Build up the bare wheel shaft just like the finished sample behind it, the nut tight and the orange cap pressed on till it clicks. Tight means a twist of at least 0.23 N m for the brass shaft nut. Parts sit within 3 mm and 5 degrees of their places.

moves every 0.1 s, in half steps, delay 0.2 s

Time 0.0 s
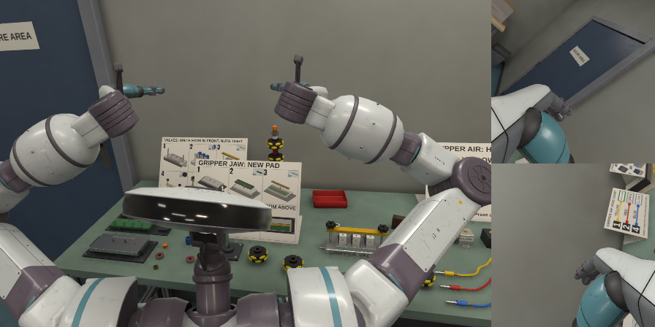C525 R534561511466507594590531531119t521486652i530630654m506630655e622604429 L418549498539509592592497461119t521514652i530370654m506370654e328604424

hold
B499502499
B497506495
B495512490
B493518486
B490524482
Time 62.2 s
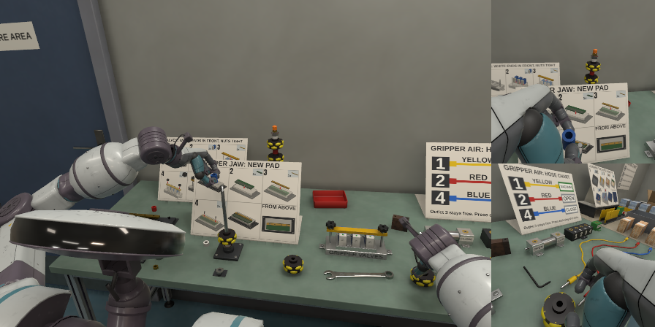C525 R622683445490593536596500527021t524530633i525587635m509554593e605635301 L470628500555584494489500401007t524462633i527425636m508444579e333629464

L500518500500492500500
L498520500500486500500m500500499
L500524498500482500500e502498501
L501524496500486500500
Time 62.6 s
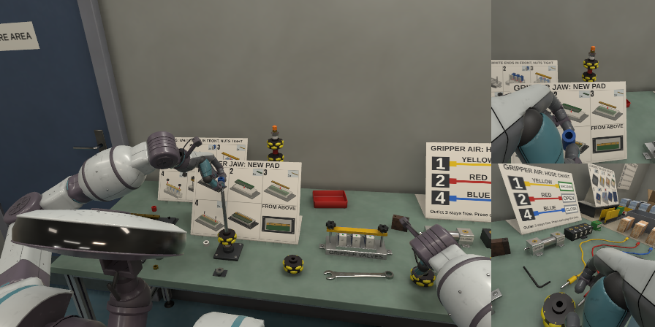C525 R622683445490593536596500528021t524530633i525587635m509554593e605635302 L472632500555584497495500400007t524462633i527426636m508444579e334631465

L500516498500504500500
L500510502500526500500m500500501
L501508506500536500500t501495498i501505497
L501508506500532500500t501494498i501506497
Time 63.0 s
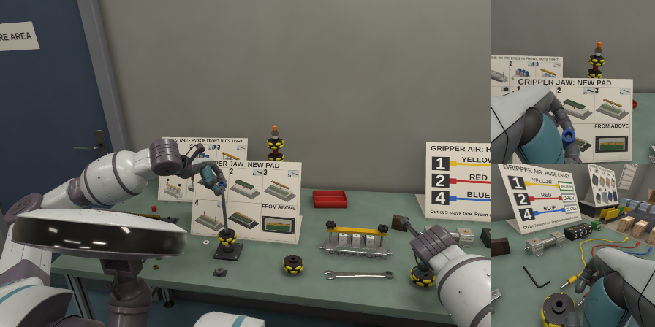C525 R622684445489593536596500528021t524530633i525587635m509554593e605635302 L472636500555584495492500400006t524462633i527426636m509444579e333632465

L500510502500506500500t501493498i501507497e491504496
L498508499500482498500t501492497i501507497m500500499e498492499
L497504497501480498500t501493497i501506497
Lt501496498i501504498
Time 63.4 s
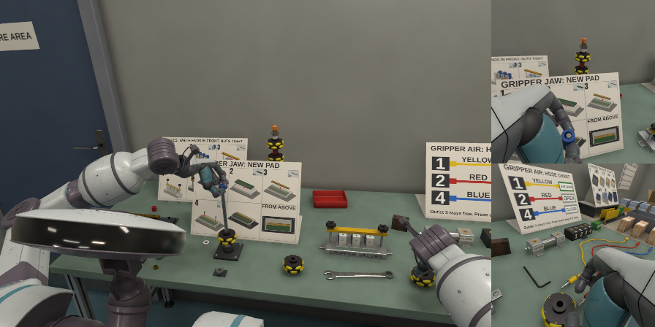C525 R622684445489593536596500528021t524530633i525587635m509554593e605635302 L472637500555583492486500401006t525461633i527426635m509444579e331634464

Lt501497499
Lt501496499i501505498
R500500502 L500502500t500496499
R500506510 L500514500t500494498i501506498
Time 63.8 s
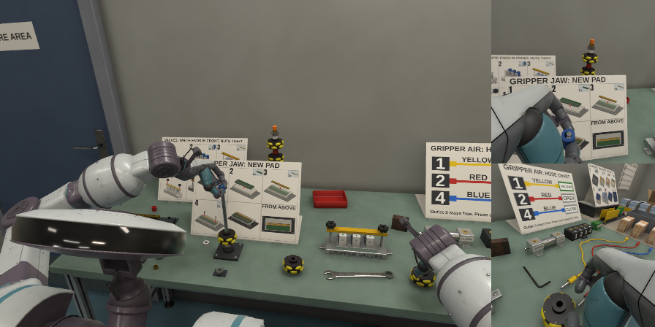C525 R622684445489593536596500528021t524530633i525587635m509554593e605635302 L472638500555583495490500401006t525462633i527426635m509444578e332634464

R499512521 L500532500
R499522531 L500562500t501493498i501508497
R500530535t500502500i500499500 L500586500t501492497i501509496e488542493
R498530525t500505500i500495500 L500598500t501493498i501507497e483544490
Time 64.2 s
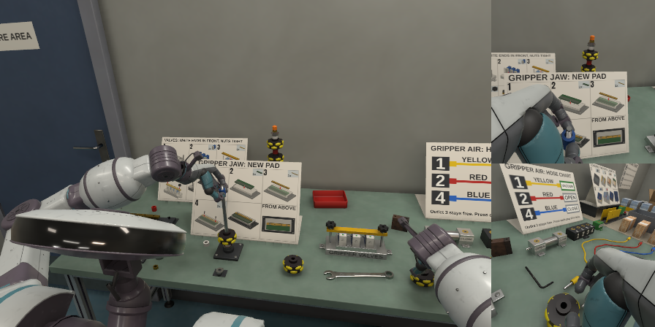C525 R622686449489593536596500528021t524530633i525587635m509554593e606635306 L472645500555583495490500401006t525461633i527426635m509444578e331638464

R500524510 L500600500t501492497i502508496e487548489
R500512500i501495500 L498594499e489548488
Rt500497500i501495500 L498588499t500494498i501506497e489546488
Ri501495500 L500564500e496532493
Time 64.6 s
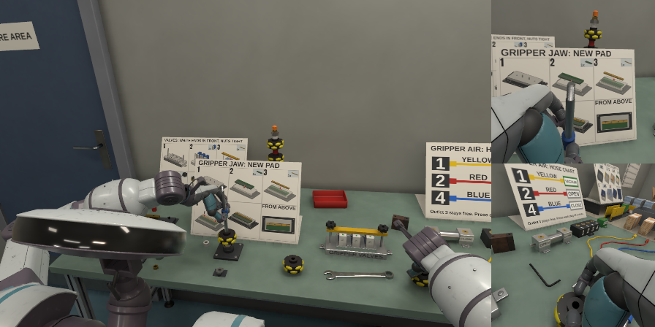C525 R622691452489593536596500528014t524534633i526582635m509554593e606636309 L472666500555583495490500401005t525461633i528426635m509444578e328648461

Ri500495500 L500540500t500495498i500505498
R500502500i500496500 L500516500t500498499i500502499
Ri500495500 L500502500500500500500t501500500i501500500
Rt500503500i500498499 Lt501501500i501500500
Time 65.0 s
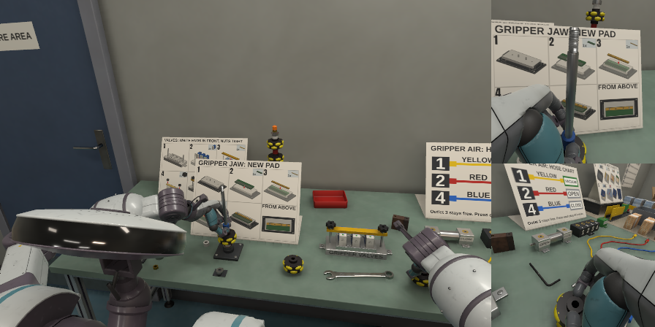C525 R622691452489593536596500528014t524531633i526576635m509554593e606636309 L472676500555583494489500401006t525462633i527426635m509444578e327653460

Rt500508498i501494497m500500497 Li500499500
Rt501513496i502490494m500499496 L500500500t500501500
Rt501511496i502489494 Lt500503499i500497499
Rt501513495i503485493m500500496 Lt499508502i499492499m500501504
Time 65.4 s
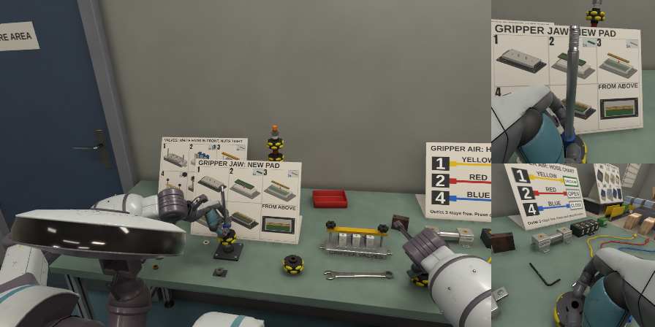C525 R622691452489593536596500528010t524534633i527575635m509554590e606636309 L472676500555583494489500401008t525463633i527424636m509444578e327653460

Rm500500496 Lt499506500i499492499m500502508
Rm500500496 Lt499502500i499495500m500502509
Rm500500496 Lt499498499i499499500m500500509
hold
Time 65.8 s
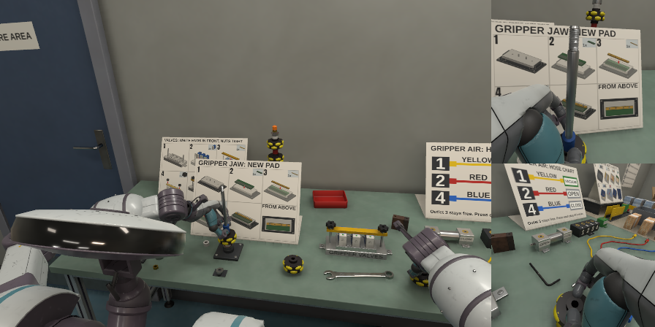C525 R622691452489593536596500528009t525535633i527576636m509554585e606636309 L472676500555583494489500401018t525469634i526416635m509446586e327653460

R500500502m500500496 L498500500t500500499i500499500m500499504
R500486502500496500500 L484494504t500501500i500499500
R495466503500492500500t500510496i502486493m500501497 L466486506
R475438506500486500500t500506497i501490495m500501498 L439478510500498500500
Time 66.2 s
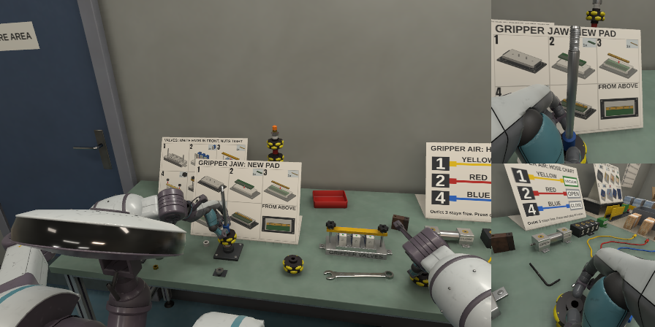C525 R622691453489593536596500529009t525535633i527576636m509554581e606636309 L471676500555583494489500401017t524468633i526416635m509445592e326653459

R452420513500480498500t500504498i501492496m500501498 L414474520500494500500e437478459
R431422520500478498500t500505497i501491495m500501499 L406482537499486502500e435476458
R416436526500480500500t500507497i502489495 L410492552499480504500e453482466
R410448529500482502500t500508496i502488494 L416504563499474504500e463492472
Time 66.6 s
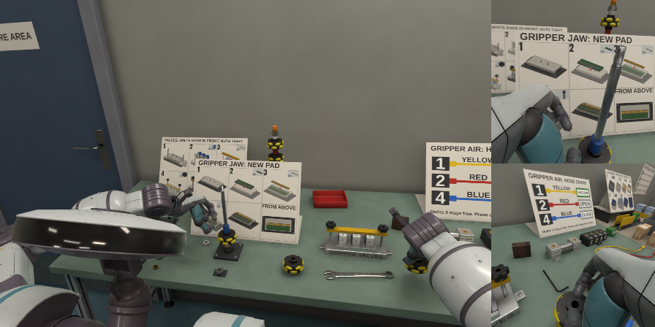C525 R612676455485593534591499541010t524535634i526576636m509555578e606635310 L454671505555584498495500400018t524468633i526415635m509445592e313649452

R406456530499482502500t501510495i503487493 L419512568499470504500e472496478
R404456531498482500500t501511495i503485492 L420514570499470504500e479498482
R403458531500482500500t501512495 L420512570499470506500e485498487
R403458531500484500500 L420512570499468506500e489500490
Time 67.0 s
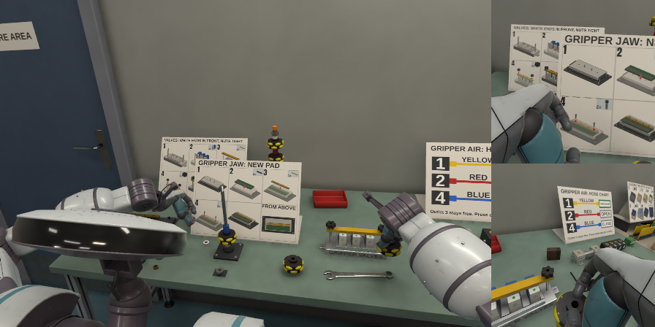C525 R592665462480593532585500553010t524535633i527576636m509556578e608634319 L436673520552585508516499401018t524468633i526415635m509445592e307647447

R403458531500484500500 L422510570501468506500e492496494
R403460531500482502500e501484564 L422512570499468504500e495494497
R403458531499482502500 L422512570499468504500
R402456529500484500500 L422512570499468506500
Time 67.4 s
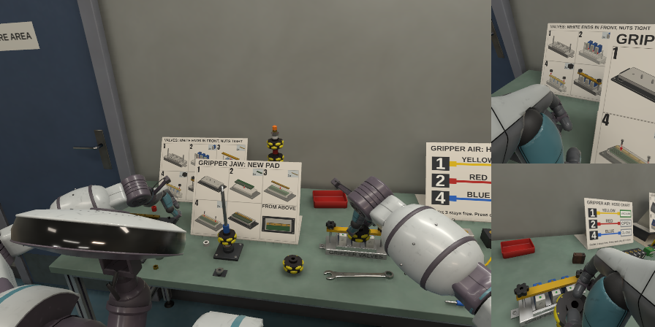C525 R570656468477593529578500563010t524535634i527576636m509556578e608632332 L418675536546587518538499408018t524468633i526415635m509445592e304647445

R402460529500484500500 L422512572499468506500
R403458531500482502500 L422514572497470505500e513498511
R403458531500482502500 L422516572497470505500e513496511
R402458529500484500500 L424520571499468504500e521500518
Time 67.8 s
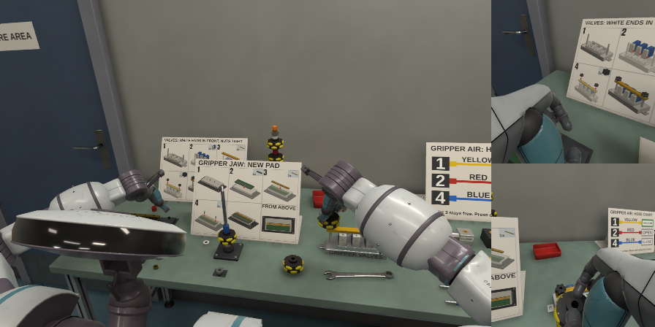C525 R549647475473593526569500572010t524535634i527576636m509556578e607628348 L400678552538589526558499419018t524468633i526415635m509445592e306647446

R402458529500484500500 L431528572499466504500e528506524
R403458531500482500500 L440540570499466504500e536512529
R403458531498482500500 L455550562497468505500e540516530
R403460531500484502500 L477550542499478504500e535516525
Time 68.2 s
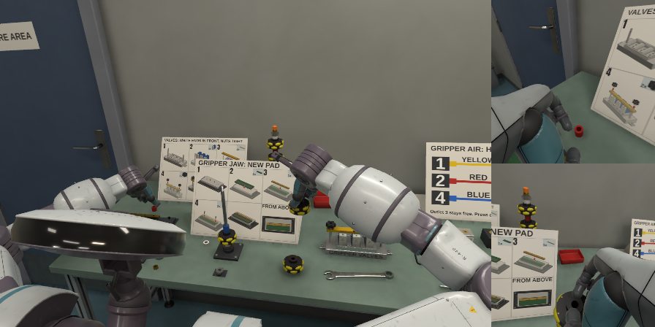C525 R527638481470593522559500581010t524535634i527576636m509556578e603623366 L385684568529590532576499435018t524468633i526415635m509445592e311648450

R403458531500484502500 L497540523501486504500
R402456529500484500500 L504522507
R402458529500484500500e456464574
R404460529500484502500 L500500500
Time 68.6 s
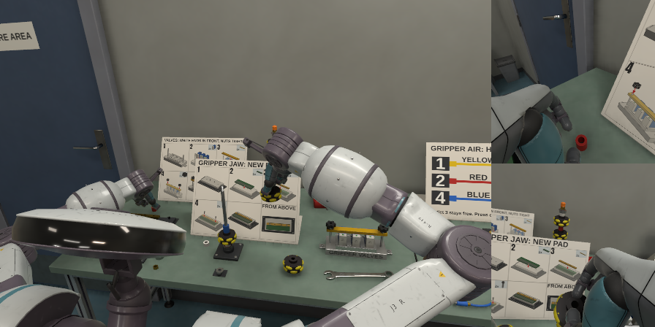C525 R506629488468593518549500587010t524535634i527576636m509556578e594616385 L382692574523591534583500445018t524468633i526415635m509445592e316651454

R409460525502484501500 L500500500500500500500
R433470520502488500500
R458482514500492500500 L502500500
R481492507
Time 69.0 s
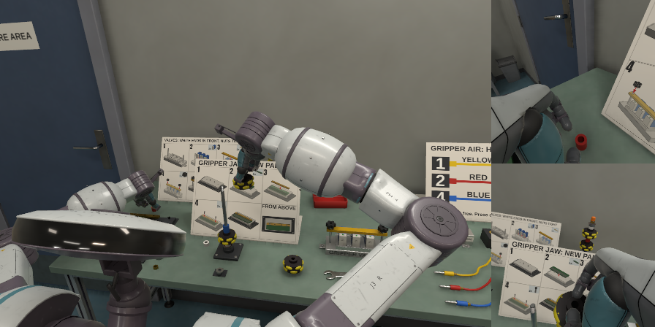C525 R487621494466593514539500592010t524535634i527576636m509556578e585610399 L381692574523591534583500445018t524468633i526415635m509445592e316651454

L502498500
hold
hold
R470500511500500502500
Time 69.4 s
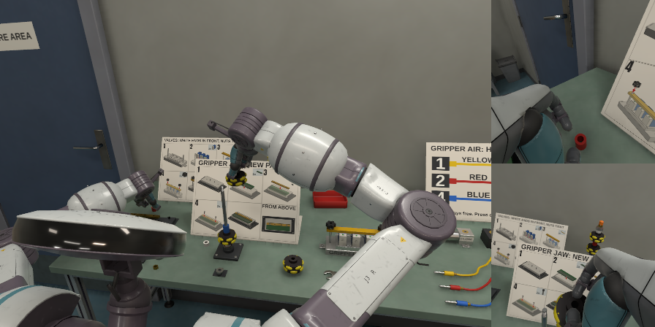C525 R484620495465593514537500593010t524535634i527576636m509556578e583609401 L382692574523591534583500445018t524468633i526415635m509445592e316651454

R441502522
R436506523500500502500
R449506520e469488532
R474506510
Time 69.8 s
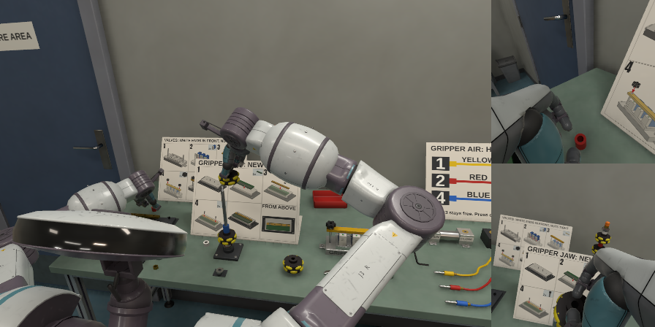C525 R475620498464592514537501593010t524535634i527576636m509556578e577608408 L381692574523591534583500445018t524468633i526415635m509445592e316651454

R494508501
R501516498500508502500
R502520500502516501500
R498524499500518500500
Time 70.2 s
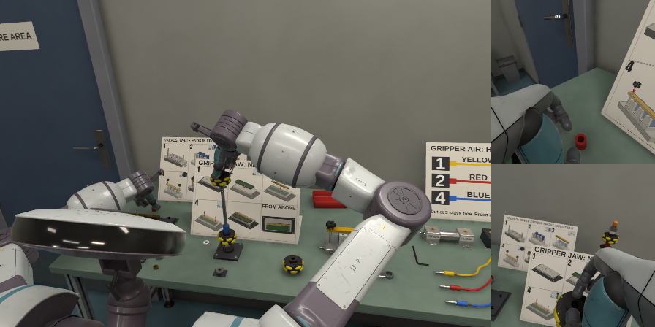C525 R472623500464592515540501592010t524535634i527576636m509556578e575608410 L382692574523591535583500445018t524468633i526415635m509445592e316651454

R497524497500514498500
R500516500500496498500
R503508505500474500500
R504506507500464500500
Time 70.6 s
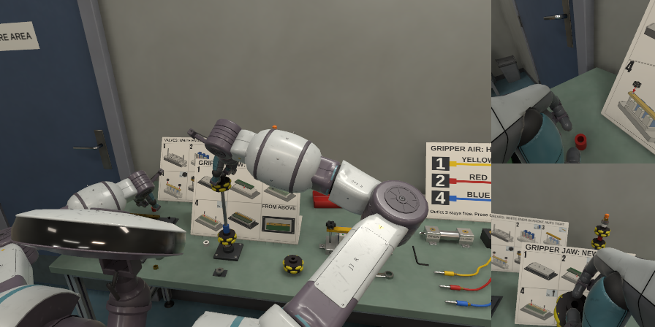C525 R471628500465592517546500589010t524535634i527576636m509556578e575609411 L381692574523591534583500445018t524468633i526415635m509445592e316651454

R501508506500468500500
R500510502500494502500
R500510498500520502500
R499506496500518500500
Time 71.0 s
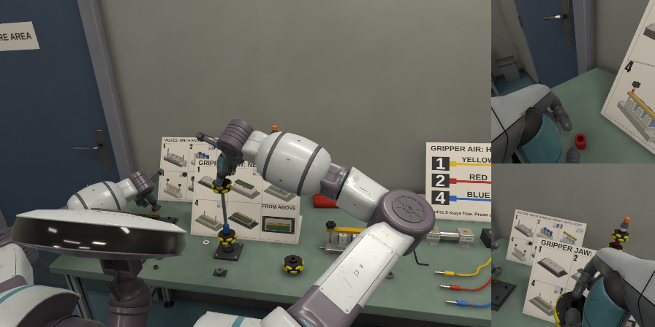C525 R472629500463592511530501596010t525535634i527575636m509556578e578613409 L382692574523591534583500445018t524468633i526415635m509445592e316651454

hold
R500500500500502500500
hold
hold
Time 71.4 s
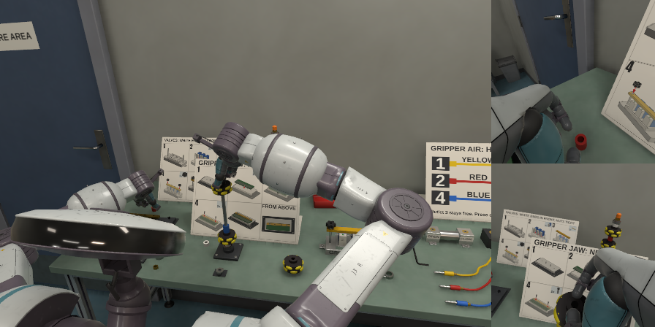C525 R471630500464592514537501593010t524535634i527575636m509556578e577613410 L382692574523591534583500445018t524468633i526415635m509445592e316651454

R500510500 L502506508
R500526500t500510495i502487493e505508497 L504514516
R500550502t500509496i502488494e507516496 L507526523
R500570502t500508496i502489494 L507534523t500498500i500501500
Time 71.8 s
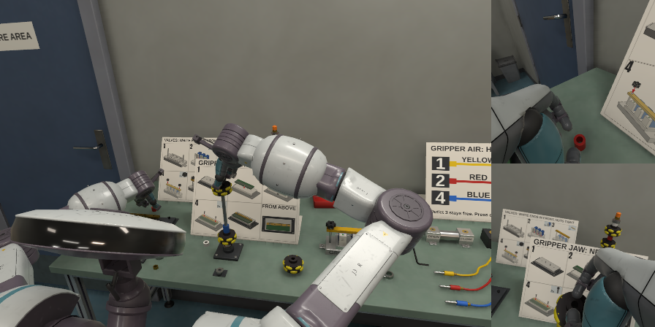C525 R471633500464592514538501593010t524535634i526576636m509556578e577613410 L382694576523591534583500445018t524468633i526415635m509445592e318652454

R500584500t501507496 L504534516t500495500i500504500
R500584500i502490495 L500524508i500504500e504502501
R500582500t501507497 Li500504500
R500572502 L500504500i501504500
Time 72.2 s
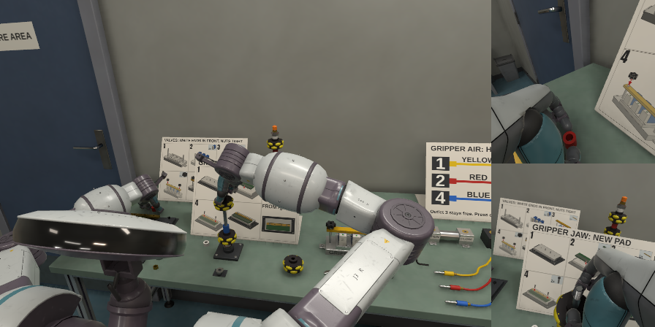C525 R471650500464592514538501593010t524535634i526576636m509556578e579621409 L383700579523591534583500445012t524465633i526418635m509445592e321654456

R500552502 Lt500499500i500504500
R500530502t500505498i501493497 Lt500498500i501504500
R500512500t500502499i500497499 L500502500i500501500
Rt500499500i500501500 Lt500500499i500502499
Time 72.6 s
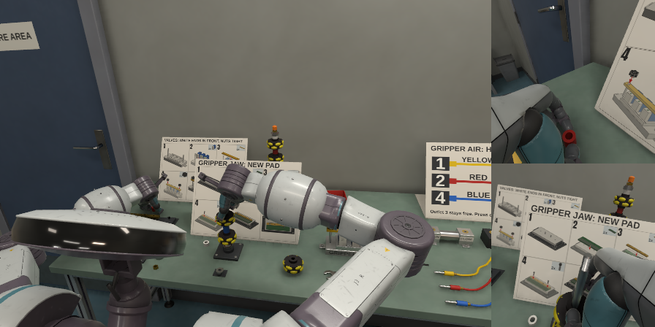C525 R471661500464592514538501593010t524535634i527575636m509556578e580628409 L383700579523591534583500445008t524463633i526423635m509445592e321654456

Lt500497499i500505498m500500496
Rt500499500i500501500 Li501505498
Rt500499500i500501500 Lt500499500i500502499m500500496
Rt500496500i500503500 Lt500496499i500503499m500500496
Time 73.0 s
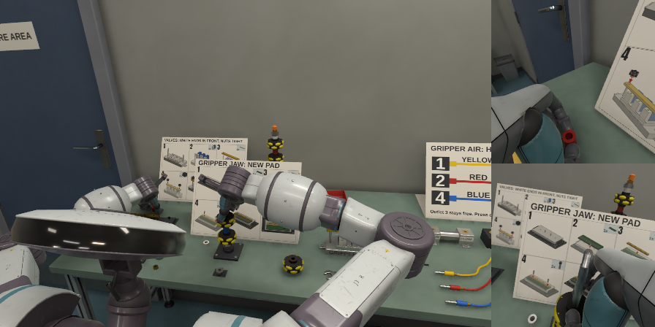C525 R471662500464592514538501593012t524534634i526577636m509556578e580628409 L383700579523591534583500445007t524462632i527424635m509445589e321654456

Rt500492501i499509499m500499504 Lt500497499m500500496
Rt500494499m500499507 Lm500500496
Rt500497499i499505499m500500507 Lm500500496
Rt500500499i500501500m500500508 Lt500497500m500500496
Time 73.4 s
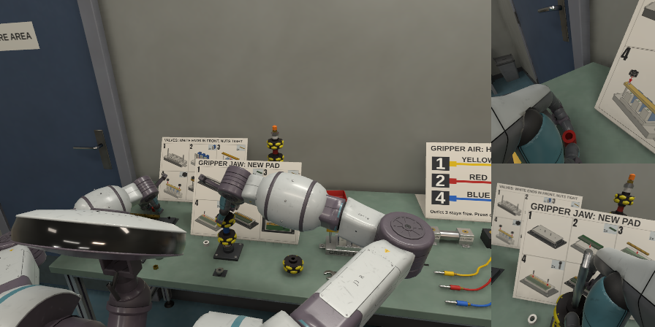C525 R472662500464592514538501593022t524527634i526585635m509555582e580628409 L383700579523591534583500445007t524462632i526424635m509445584e321654456

Rt500502500m500500507
R502500500t500501500m500499506 L500500500m500499498
R513494495t500502500i500501500 L500486500500504500500t501496499i501505499m500499498
R530486489 L501466498500512500500t500497499i500504499
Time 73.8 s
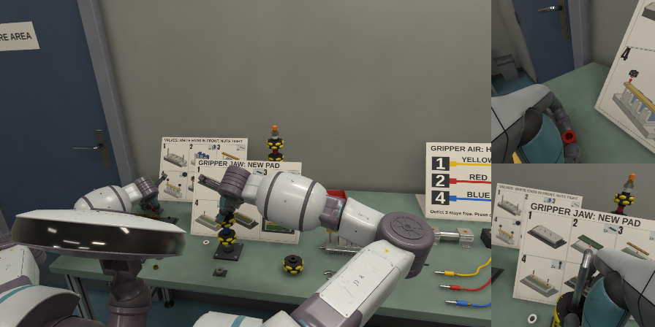C525 R472662500464592514538501593021t524528633i526586635m509554591e580628409 L383700579523591534583500445007t524462633i526424635m509445580e321654456

R558478476 L515438484500520500500
R582478462e552492426 L530422470500526500500
R594490455500502498500e559496412 L545420455500530500500i501503498
R598508452e556508407 L557428445500528500500e476470485
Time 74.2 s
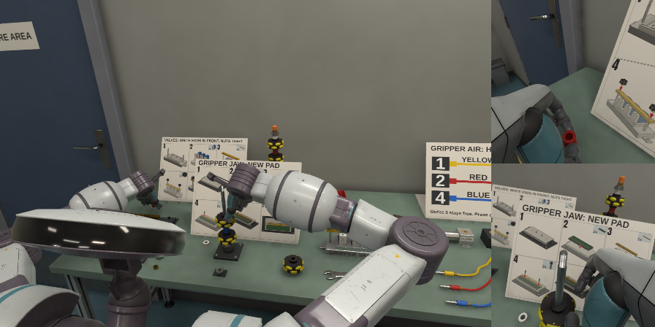C525 R483658495464592514538501593020t524530633i525587635m509554593e588627398 L386689576527591531575500434007t524462633i526424635m509444579e317650454

R596522453498502499500e555518401 L562440440500526500500
R592530454498502499500e548516400 L566444439500526498500t501496498i501504498
R591534452500502498500 L569450434498524499500t501495498i501505498
R591532452500504498500 L569450434498524500500t501494498i501506498
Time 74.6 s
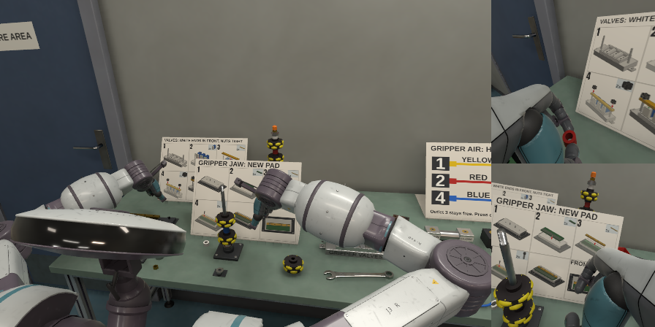C525 R504662484465593515539500592020t524530633i525587635m509554593e600630377 L400675563533591526560501420007t524462633i527424635m509444579e313645452

R591536452497504497500 L569448434498524500500t501494498i501507497e500480502
R588546455 L569452434498524499500t501493498e503478503
R573560460500502498500 L569452434498524499500
R556568468500504498500 L569452434498524500500t501492498i501508497
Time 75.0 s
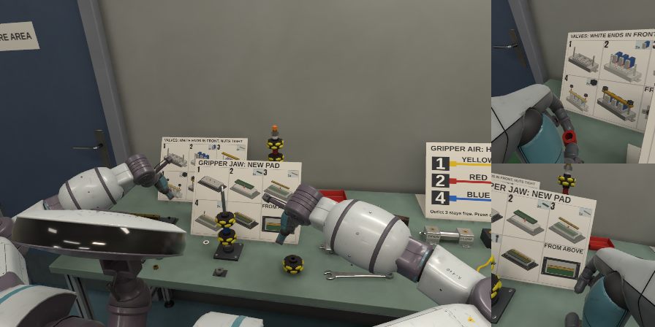C525 R524670474467593515541500591020t524530633i525587635m509554593e606634354 L415663548537591519545501411007t524461632i527425635m509444579e313641452

R529560485 L569450436498524500500
R506542499500502498500 L569452436498524499500e520476514
R497524503 L569452436498524499500
L569450436500524500500
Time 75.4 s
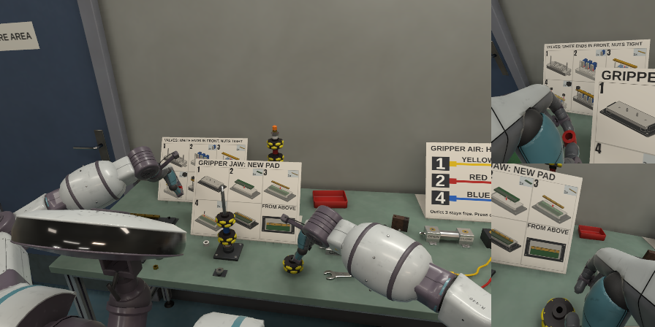C525 R531682470468594515543500590020t524530633i525587635m509554593e608637345 L430653533539591512529501404006t524461633i527425635m509444579e316637455

L569450435500524500500
L569450434498524500500t502494498i501507497e529478520
L569450436498524499500t502493497i501508496e531472519
L569450436498524499500e536472520
